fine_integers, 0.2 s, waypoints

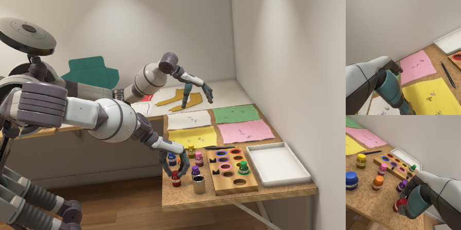R 623 -368 63, 1 1 -100, 98 -21 1, 18, tips 20 36 153, 30 76 155, 6 75 154. L 854 47 187, 0 0 -100, -100 0 0, 119, tips 22 14 152, 30 -130 154, 6 -130 154. Base. Camera 414 -1594 759, 17 92 -34, 97 -23 -13
62287,-36757,6281,24446,19719,183,1845,2046,3627,15341,2959,7551,15492,571,7473,15440,85409,4691,18743,-22216,22212,-3,11900,2155,1352,15195,2990,-12963,15359,581,-13016,15447,0,0,0

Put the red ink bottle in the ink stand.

62288,-36757,6581,24446,19719,178,382,2183,4681,15082,2917,6794,15255,586,7245,15347,85426,4694,18734,-22214,22210,-4,11900,2155,1352,15195,2990,-12963,15359,581,-13016,15447,1,0,0
